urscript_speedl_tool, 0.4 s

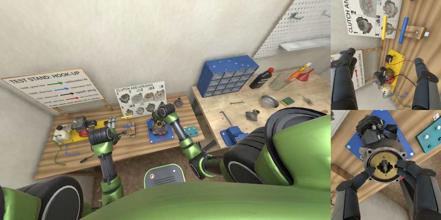R -46 791 369, 4 100 -3, 92 -4 -39, 49, tips 0 -34 145, 12 32 146, -12 33 147. L -327 687 285, -21 64 74, 18 76 -62, 126, tips 0 75 145, 12 -74 147, -12 -74 147. Base. Head -12 58. Camera 1763, 0 85 53, 100 0 0

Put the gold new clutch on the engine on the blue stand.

speedl(in_tool([-0.001, 0.002, 0.002, 0.00, 0.00, 0.00]), a=5) # right
rq_move(157) # right
set_thumb([0.000, -0.043, 0.012]) # right
set_index([0.000, 0.034, 0.007]) # right
set_middle([0.000, 0.034, 0.006]) # right
speedl(in_tool([0.000, 0.000, 0.000, 0.00, 0.00, 0.00]), a=5) # left
rq_move(0) # left
set_thumb([0.000, 0.000, 0.000]) # left
set_index([0.000, 0.000, 0.000]) # left
set_middle([0.000, 0.000, 0.000]) # left
set_base([0.000, 0.000, 0.000])
set_head([0.00, 0.00])
